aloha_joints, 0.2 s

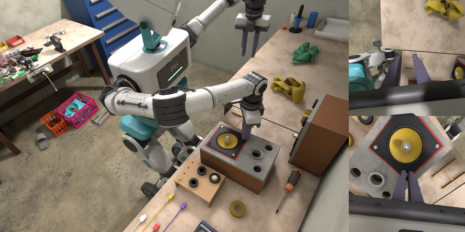R joints 113 10 -112 85 -65 75 35, 463 -12 140, 0 0 -100, -54 84 0, 7. L joints 138 67 -105 116 -60 108 -31, 335 310 297, 0 0 -100, 99 12 0, 31. Torso joints 270. Base. Camera 607 -577 853, -46 52 -72, 82 55 -12
[2.401, 1.172, -1.827, 2.029, -1.049, 1.889, -0.549, 0.24, 1.969, 0.170, -1.959, 1.489, -1.134, 1.314, 0.614, 0.06, 0.270, 0.000, 0.000, 0.000]

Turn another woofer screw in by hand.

[2.400, 1.173, -1.828, 2.029, -1.051, 1.888, -0.550, 0.24, 2.009, 0.152, -2.016, 1.486, -1.080, 1.271, 1.096, 0.00, 0.271, 0.000, 0.000, 0.000]
